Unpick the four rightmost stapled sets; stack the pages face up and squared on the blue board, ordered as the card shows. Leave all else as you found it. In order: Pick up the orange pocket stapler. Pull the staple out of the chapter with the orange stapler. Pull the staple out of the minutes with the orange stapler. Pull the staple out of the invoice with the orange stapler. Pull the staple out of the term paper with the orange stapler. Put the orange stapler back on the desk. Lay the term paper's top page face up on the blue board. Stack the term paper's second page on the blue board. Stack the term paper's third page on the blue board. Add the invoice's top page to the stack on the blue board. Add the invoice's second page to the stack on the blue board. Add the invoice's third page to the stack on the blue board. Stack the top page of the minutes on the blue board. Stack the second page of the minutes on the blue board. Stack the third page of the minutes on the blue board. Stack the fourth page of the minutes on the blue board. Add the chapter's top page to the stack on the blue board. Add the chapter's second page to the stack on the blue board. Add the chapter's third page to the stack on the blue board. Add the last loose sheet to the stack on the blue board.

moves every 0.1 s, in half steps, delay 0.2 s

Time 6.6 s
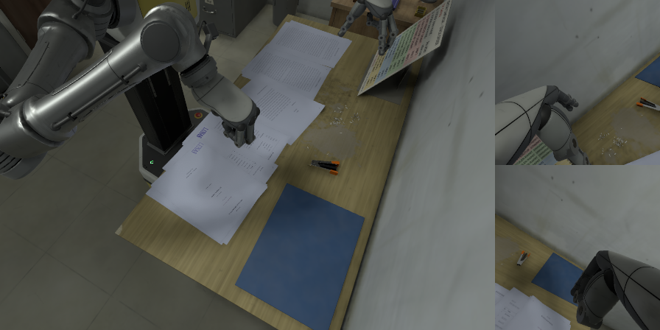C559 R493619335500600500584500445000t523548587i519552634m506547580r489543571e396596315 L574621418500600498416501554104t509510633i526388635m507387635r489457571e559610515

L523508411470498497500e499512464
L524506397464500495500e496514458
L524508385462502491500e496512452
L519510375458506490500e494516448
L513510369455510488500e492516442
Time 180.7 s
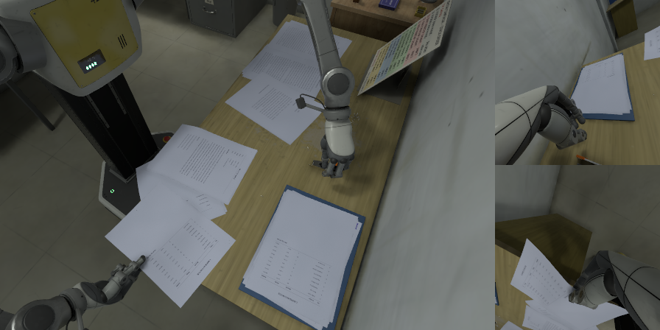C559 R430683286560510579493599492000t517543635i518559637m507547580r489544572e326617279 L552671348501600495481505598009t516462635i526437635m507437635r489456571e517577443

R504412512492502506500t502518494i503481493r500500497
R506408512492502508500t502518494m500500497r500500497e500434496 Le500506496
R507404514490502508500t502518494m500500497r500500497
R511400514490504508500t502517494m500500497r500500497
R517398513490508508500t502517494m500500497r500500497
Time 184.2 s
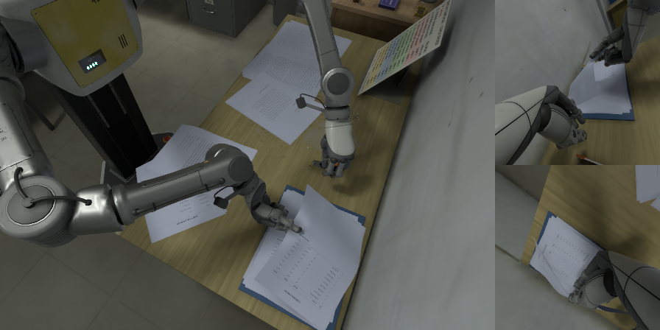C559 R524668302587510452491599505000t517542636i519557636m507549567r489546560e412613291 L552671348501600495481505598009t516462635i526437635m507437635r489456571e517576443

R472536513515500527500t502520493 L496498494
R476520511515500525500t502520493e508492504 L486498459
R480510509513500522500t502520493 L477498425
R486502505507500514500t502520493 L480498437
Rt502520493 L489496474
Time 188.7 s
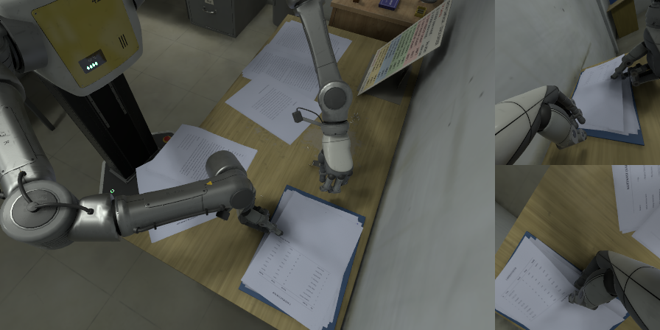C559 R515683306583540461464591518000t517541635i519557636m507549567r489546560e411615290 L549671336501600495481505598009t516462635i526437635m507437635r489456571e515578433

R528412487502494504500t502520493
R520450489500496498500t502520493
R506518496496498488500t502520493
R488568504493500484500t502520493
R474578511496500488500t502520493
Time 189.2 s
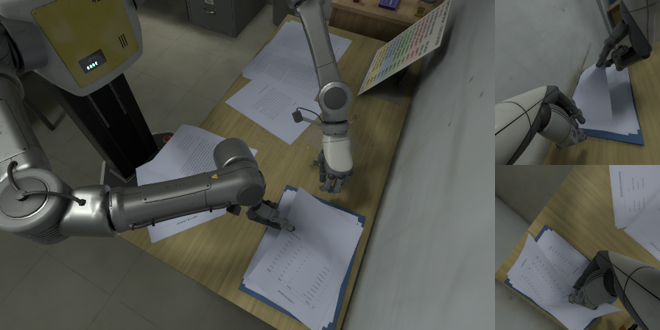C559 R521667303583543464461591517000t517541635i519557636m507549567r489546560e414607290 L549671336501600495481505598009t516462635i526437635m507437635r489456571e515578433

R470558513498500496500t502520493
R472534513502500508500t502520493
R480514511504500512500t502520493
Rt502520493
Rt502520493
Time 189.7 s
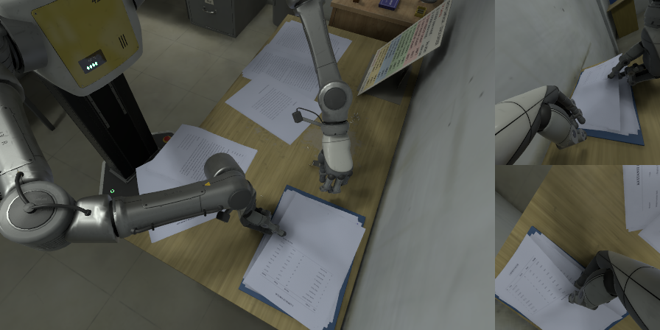C559 R517682305585537463466593514000t517541635i519557636m507549567r489546560e411615290 L549671336501600495481505598009t516462635i526437635m507437635r489456571e515578433

Rt502520493
Rt502520493
Rt502520493
Rt502520493
R498496504t502520493
Rt502520493
Rt502520493
Rt502520493
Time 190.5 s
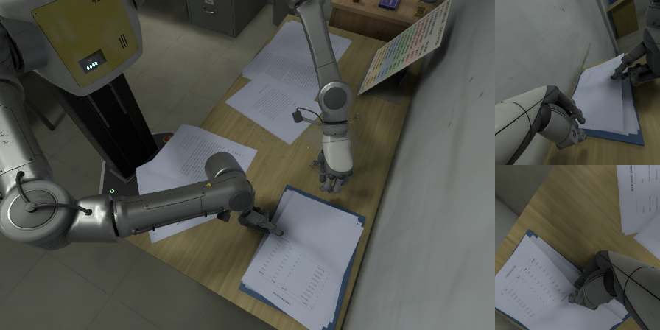C559 R516683306584540464463592516000t517541635i519557636m507549567r489546560e411615290 L549671336501600495481505598009t516462635i526437635m507437635r489456571e515578433

Rt502520493
Rt502520493
Rt502520493
Rt502520493
Rt502520493
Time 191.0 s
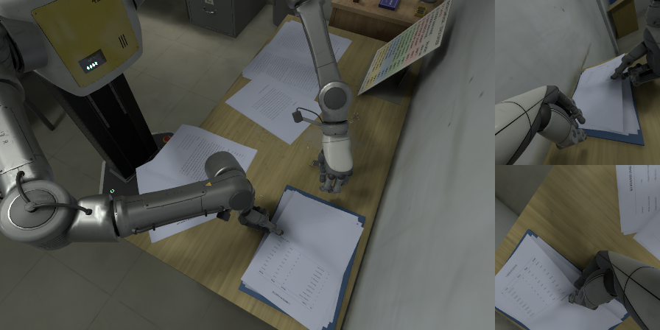C559 R516683306584540464463592516000t517541635i519557636m507549567r489546560e411615290 L549671336501600495481505598009t516462635i526437635m507437635r489456571e515578433

Rt502520493
Rt502520493 L505498524
Rt502520493 L517498565
R504474500t502520493 L519498575
R516430495500502500500t502520493 L510496546
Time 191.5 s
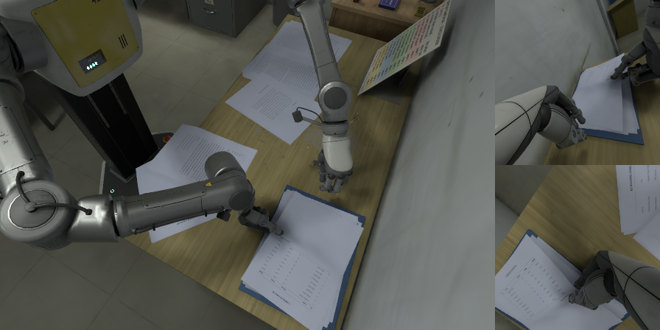C559 R516683306584540464463592516000t517541635i519557636m507549567r489546560e411615290 L550671338501600495481505598009t516462635i526437635m507437635r489456571e515577434

R520396491t502520493
R520384489500504500500t502520493
R514384491500502498500t502520493
R508384498t502520493e506438498 L498498502
R504382500498500498500t502520493
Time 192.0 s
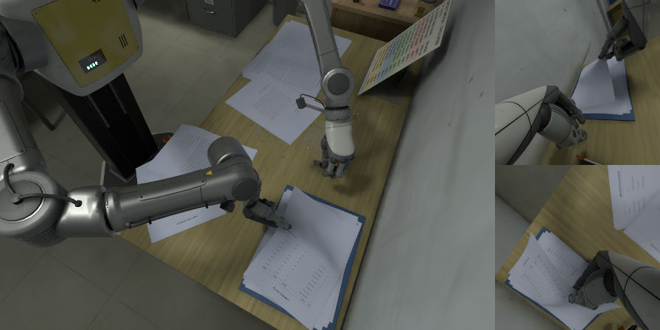C559 R519665304583540462463591516000t517541635i519557636m507549567r489546560e413606289 L552671347501600495481506598009t516462635i526437635m507437635r489456571e517577443

R502382500498502496500t502520493
R504394498498502492500t502520493
R508412494496500488500t502520493
R516454491489500480500t502520493
R524510489485500471500t502520493
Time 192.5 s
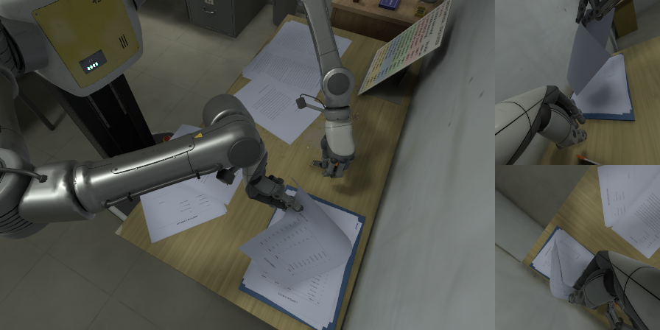C559 R521635304584537461466593516000t517541635i519557636m507549567r489546560e412590288 L552671348501600495481505598009t516462635i526437635m507437635r489456571e517577443

R528548487485500465500t502520493
R527562485485500465500t502520493
R518570491487500470500t502520493
R500586502t502520493
R484598509t502520493
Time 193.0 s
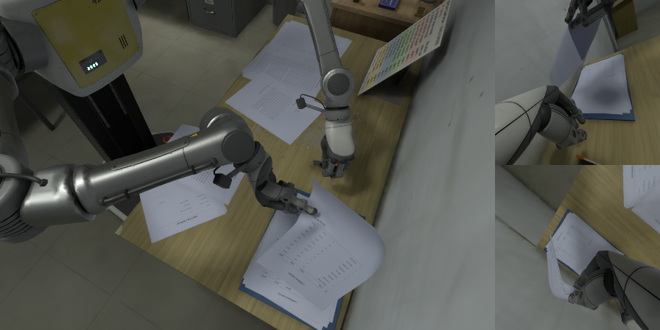C559 R528636300590511458490599505000t517542635i519557636m507549567r489546560e411594287 L552671348501600495481505598009t516462635i526437635m507437635r489456571e517577443

R478602511500500502500t502520493e496554504
R476598513504498508500t502520493e500548508
R474594513506500512500t502520493e502544510
R472588513507500516500t502520493e500538508
R472576513509500520500t502520493e504532510
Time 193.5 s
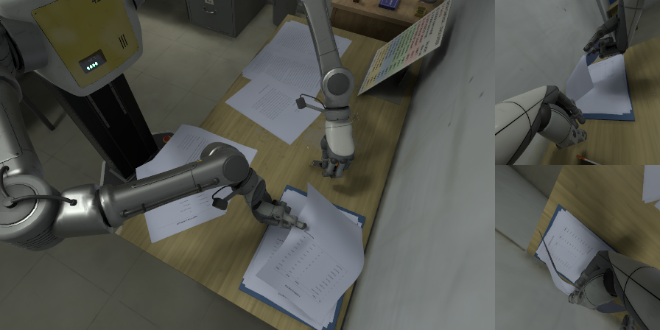C559 R526660301591506459494600502000t517542635i519557636m507549567r489546560e410608288 L552671347501600495481505598009t516462635i526437635m507437635r489456571e517576443

R472562513511500524500t502520493e508518510
R474546513513500528500t502520493
R476528511513500528500t502520493 L491498478
R476514511511500526500t502520493 L480498437
R482506507509500520500t502520493 L477498427
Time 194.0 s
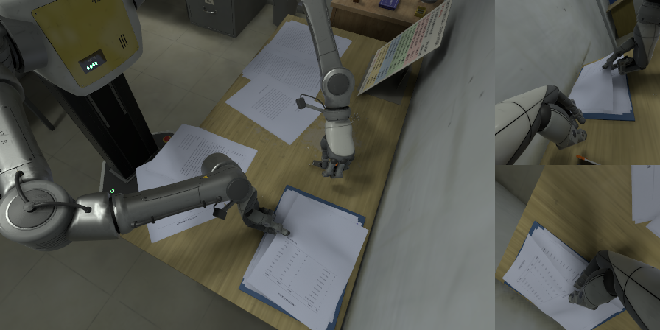C559 R519680305588526460476596511000t517541635i519557636m507549567r489546560e411614290 L552671347501600495481505598009t516462635i526437635m507437635r489456571e517576443

R490502502t502520493 L484496457
Rt502520493
Rt502520493
Rt502520493
Rt502520493
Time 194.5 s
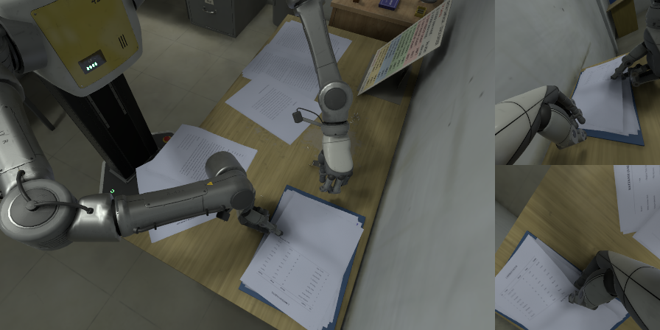C559 R515683306583541462463591517000t517541635i519557636m507549567r489546560e412614290 L549671336501600495481505598009t516462635i526437635m507437635r489456571e515577433

Rt502520493
R498498500t502520493
R498498500t502520493
Rt502520493
Rt502520493
Rt502520493
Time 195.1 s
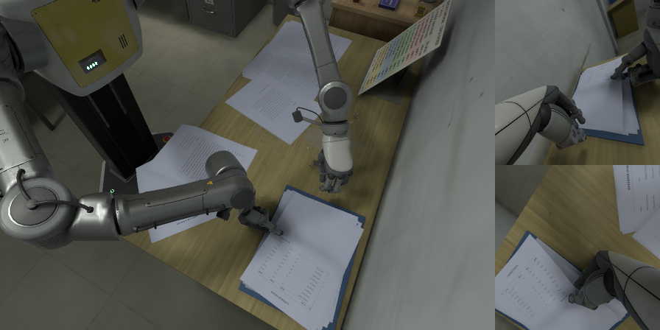C559 R515683306583540462463591517000t517541635i519557636m507549567r489546560e412614290 L549671337501600495481505598009t516462635i526437635m507437635r489456571e515577433

Rt502520493 L500498508
Rt502520493 L510498544
R500490500t502520493 L519498577
R510452498t502520493 L517498565
R520410493t502520493
R522388489t502520493
R516384487t502520493
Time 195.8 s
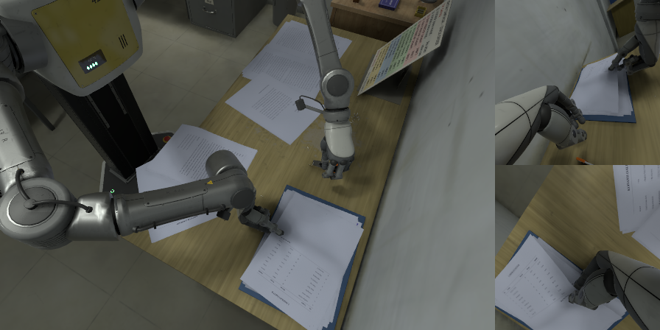C559 R516679306583540462463592517000t517541635i519557636m507549567r489546560e412612290 L552671347502600494481506598009t516462635i526437635m507437635r489456571e517576443

R510382494500500498500t502520493
R506382498498498498500t502520493
R504382498498494498500t502520493
R504386496498490496500t502520493
R508404492498484490500t502520493
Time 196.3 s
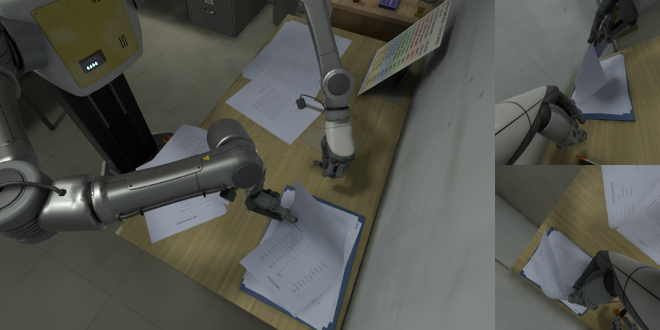C559 R520650304584540462464592516000t517541635i519557636m507549567r489546560e413597289 L552671347501600495481505598009t516462635i526437635m507437635r489456571e517576443

R512432490495480482500t502520493
R520482487491486472500t502520493
R524532487489494466500t502520493
R526560487489498462500t502520493
R522566489489500462500t502520493e492558496
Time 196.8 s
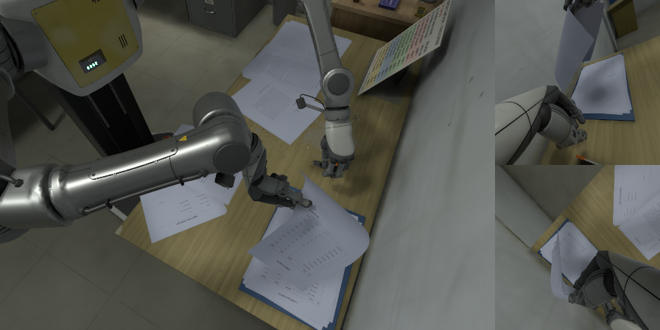C559 R524629302592528472473596508000t517541635i519557636m507549567r489546560e408590286 L552671347501600495481505598009t516462635i526437635m507437635r489456571e517576443

R506578498493500476500t502520493
R490592506t502520493
R480600511500500500500t502520493
R478602513502500504500t502520493
R476596513502500510500t502520493e502546510
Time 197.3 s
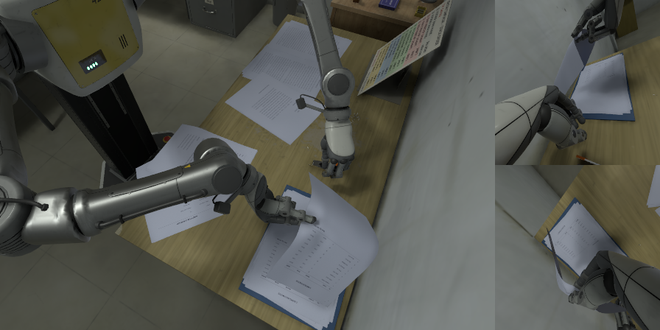C559 R528647300596504471496600501000t517542635i519557636m507549567r489546560e405604285 L552671347501600495481505598009t516462635i526437635m507437635r489456571e517576443

R474592513505500514500t502520493e504534510
R472582513505500518500t502520493
R472570513507500524500t502520493
R472552513507500528500t502520493
R474536513509500530500t502520493 L496498494
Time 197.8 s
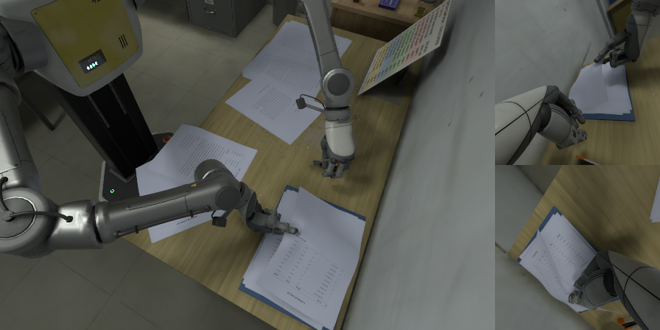C559 R523672303595514472487599504000t517542635i519557636m507549567r489546560e405615286 L552671347501600495481505598009t516462635i526437635m507437635r489456571e517576443

R474522513509500530500t502520493 L486498459
R478510511507500526500t502520493 L477498427
R486502505505500514500t502520493 L480498439
Rt502520493
Rt502520493 L498496500
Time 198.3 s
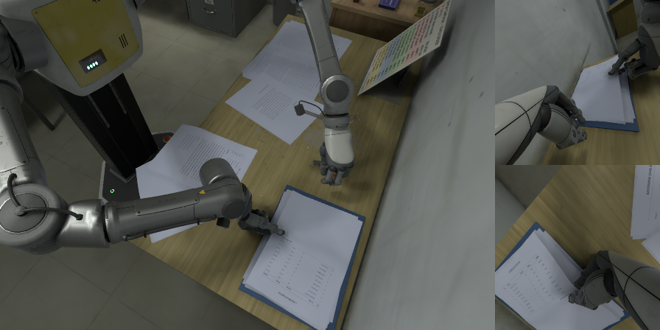C559 R516683306588538474463592511000t517541635i519557636m507549567r489546560e408615288 L550671340501600495481505598009t516462635i526437635m507437635r489456571e515577436

Rt502520493 L498496504
Rt502520493
Rt502520493
Rt502520493
Rt502520493
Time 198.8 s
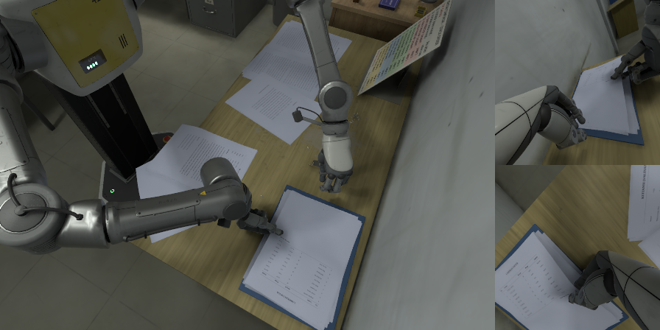C559 R515683306588540474461592511000t517541635i519557636m507549567r489546560e408614288 L549671337501600495481505598009t516462635i526437635m507437635r489456571e515577433

Rt502520493
Rt502520493
Rt502520493
Rt502520493
Rt502520493 L498498500
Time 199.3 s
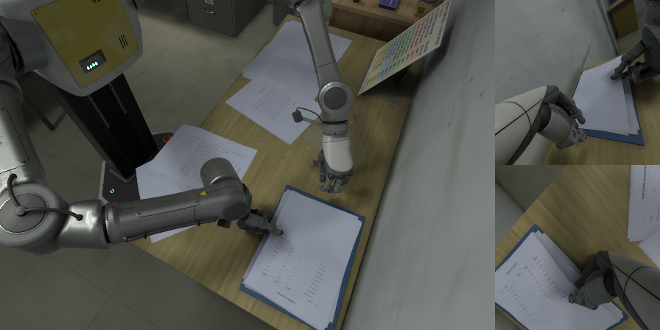C559 R515683306588540474462592511000t517541635i519557636m507549567r489546560e408614288 L549671336501600495481505598009t516462635i526437635m507437635r489456571e515577433

Rt502520493 L491500470
Rt502520493 L481502431
Rt502520493 L474508409
Rt502520493 L474518407
Rt502520493 L481546435
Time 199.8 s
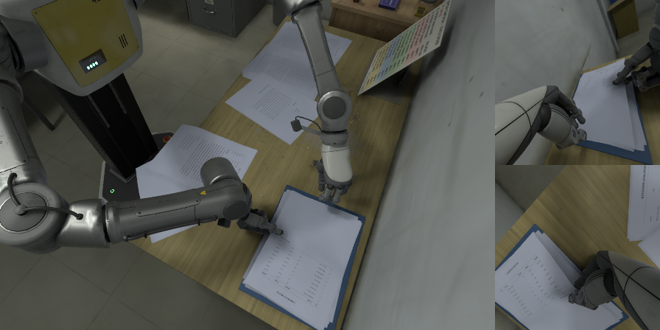C559 R515683306588540474461592511000t517541635i519557636m507549567r489546560e408614288 L547672327501600495481505598009t516462635i526437635m507437635r489456571e512579426

Rt502520493 L489574468
Rt502520493 L496570494
R500498504t502520493 L498544502
Rt502520493 L498518504
Rt502520493 L496506502
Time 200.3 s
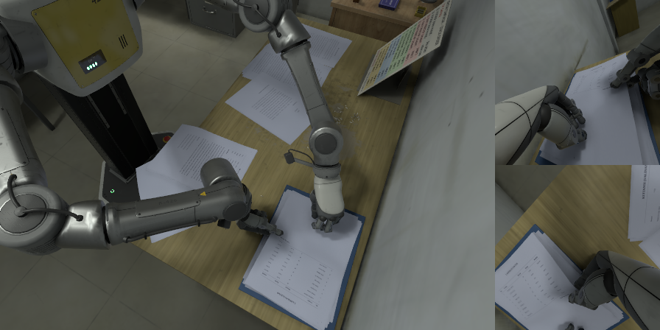C559 R515683306588540474461592511000t517541635i519557636m507549567r489546560e408614288 L544685315501600495481505598009t516462635i526437635m507437635r489456571e506594412

Rt502515495i501486495m500499502r500500502
Rt501506497i499497498m500498507r500499506 L498504502t500500499
Rt500497499i498506500m500499507r500497510
Rt499496499i497511501m500498509
Ri498513500m500500506r500499505
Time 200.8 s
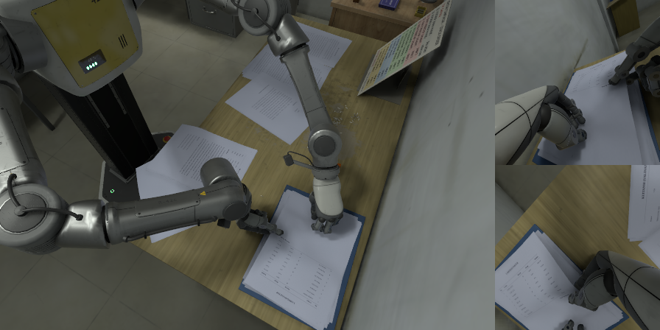C559 R515683306588540474462592511000t517540635i519556636m507547572r489545565e408614288 L544687315501600495481505598009t516462634i526437635m507437635r489456571e506597412

Ri499509500m500500504
Ri500501498 Lt500499500i500501500m500501500
R500498502500500502500t500501500i500498499 Lt500494499i499503499m500503499r500500498
R502492500503500514500t500498500i500500499 Lt501492498i499504499m500504498r500500497
R506486498507500526500t500499500 Lt500494498r500500497
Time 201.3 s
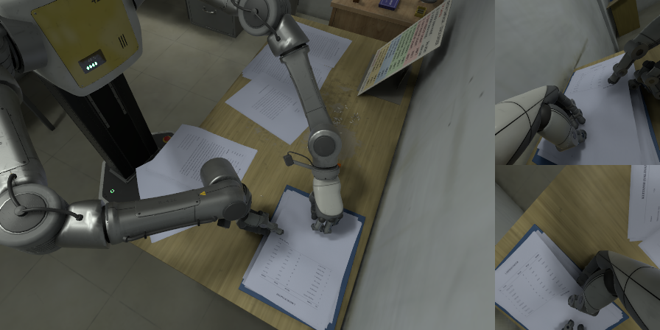C559 R515683306588540474461592511003t516537634i517565636m507547580r489544571e408614288 L544687315501600495481505598008t517462634i526437635m507438635r489456571e506597412

R508484500511500534500t499496500i499504500 Lt500498500i500501500m500501500r500500497
R506486502511500538500t500499500i500502501 Lt499502501i500499500r500500497
R500488504509500536500t499496500i499504501 Lm500499501r500499497
R494490506509500534500t500499500i500501500 Lr500499499
R479492515509500530500t500496500i500504500 Lt499503501r500500501
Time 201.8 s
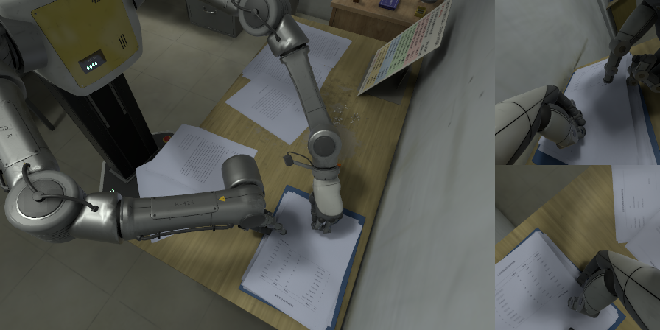C559 R516681306574563478439577518007t516534634i517567636m507547580r489544571e416611292 L544687315501600495481505598000t518456633i525440634m507441634r489456566e506597412

R463492525507500524500 Li501500501r500500502
R453488526503500516500 Lt499504501r500500502
R455482524 Lr500500502
R469484515t500499500 Lt499503501r500501502
Li500499500
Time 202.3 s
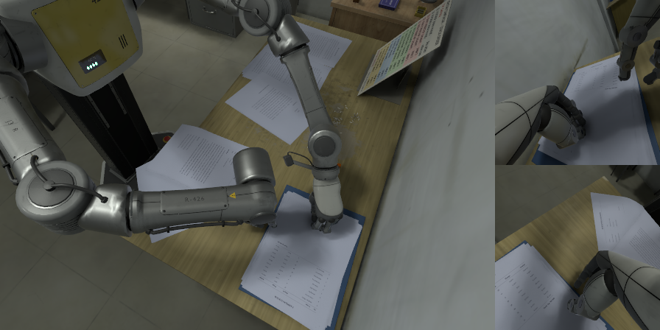C559 R508679310559579483424562522013t515530634i517571636m507547580r489544571e420609296 L544687315501600495481505598001t517457633i526440635m507440635r489456567e506597412

Lr500500501
Lr500500501
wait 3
R500498504
hold
hold
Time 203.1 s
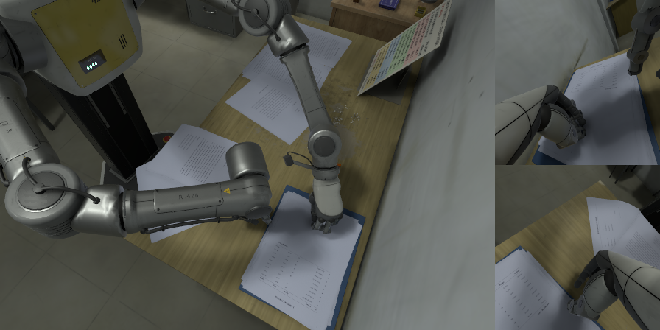C559 R505678312559579482424562522014t515529634i517572636m507547580r489544571e418608294 L544687315501600495481505598001t517457633i526440635m507440635r489456569e506597412

hold
R462500495500486500500 L498500506
R424502493502472498500 L500500510r500500501
R406504490502464498500 L498500510
R408504492500464498500 L498496508
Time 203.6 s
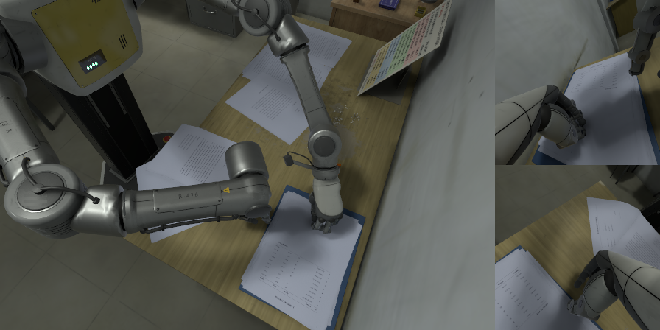C559 R503678312560579484424562519014t515529634i517572636m507547580r489544571e416608292 L544687315501600495481505598001t517457633i526440635m507440635r489456569e506597412

R412506491500464500500 L500480508
R412506493500462500500 L498462512t499503501
R412504493502462500500 L484462545t499507501i500494501m500494501
R412504493502462500500 L463474580t498515500i500485501m500484501r500500501
R414502493500464500500 L454482600t497519499i500480500m500479500
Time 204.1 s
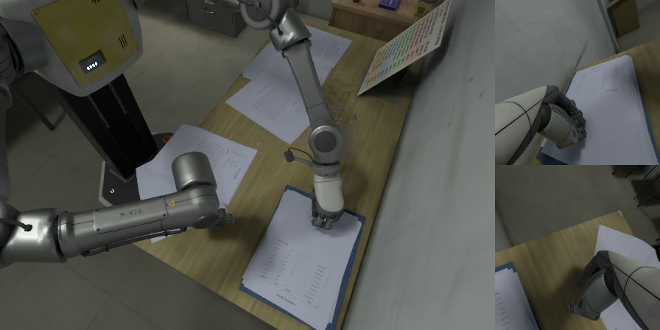C559 R480680310563577505423563494014t515529634i517572636m507547580r489544571e394606279 L545684317501600495481505598004t517460634i526439635m507440635r489456570e507593415

R414504493500464500500 L450484602t498515500m500484500
R414504491500464500500 L446488600500498502500t499508500
R414506493500464500500 L442490594502492502500i500497500
R414506493500464500500e428476493 L437492591502486504500i500499500
R416508493502464500500e428478495 L431494587502478504500e500456540
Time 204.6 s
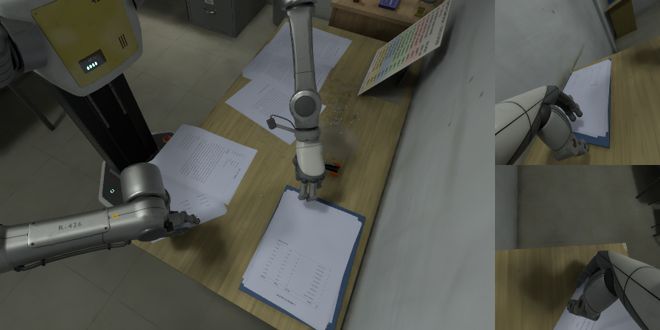C559 R457681309559577525430564469014t515529634i517572636m507547580r489544571e371603273 L533679340502600494480506598046t513480634i526418635m507418635r489456571e516578438

R430518493502470500500 L425496577504472504500e493454518
R448530496500478500500 L422498563504466502500e494472510
R472524497 L426502553504464502500e500496510
R490508500500496502500 L430506551504462502500e506516512
Ri499504500 L432506547504462504500e508532508
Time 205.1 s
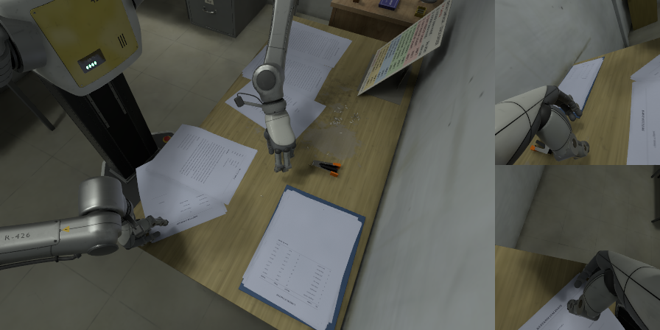C559 R437685308550576541442565451014t515529634i517572636m507547580r489544571e354599272 L515677360502600495460505591048t513481634i526417635m507417635r489456571e517568449

L432506547504462502500e510542504
Ri499505501 L430504547506462502500e506538488
Ri499505501 L430506545506464502500e501528470
Ri499506501 L437516538504468502500e498530460
L449524532502474500500e498538460
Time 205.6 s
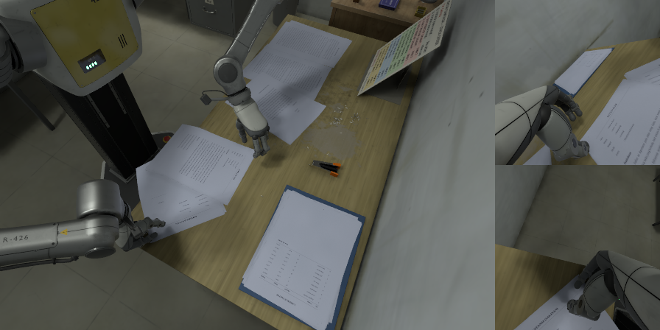C559 R436686307549577542442564450013t515529634i517569635m507547580r489544571e353599272 L497678372501600498431502573048t513481634i526417635m507417635r489456571e519575452

Ri498507501 L471518519502484500500
L488508508
Ri498508501
hold
L500500500
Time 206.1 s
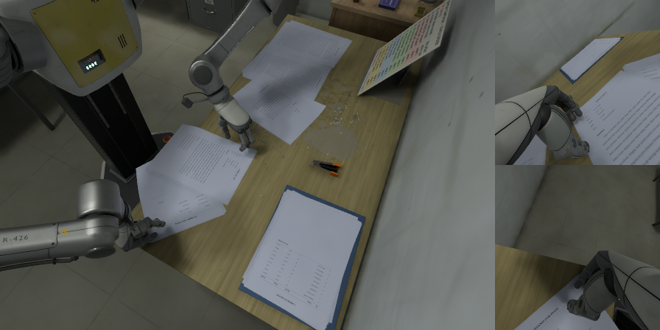C559 R436686307549577542442564450013t515529634i516570635m507547580r489544571e353599272 L487682379500600500419500559048t513481634i526417635m507417635r489456571e519581445

Ri499508502 L502506496500504500500
Ri499509502 L504512492500506500500
L504520494
L500526498500502500500
Ri498510501 L500526502
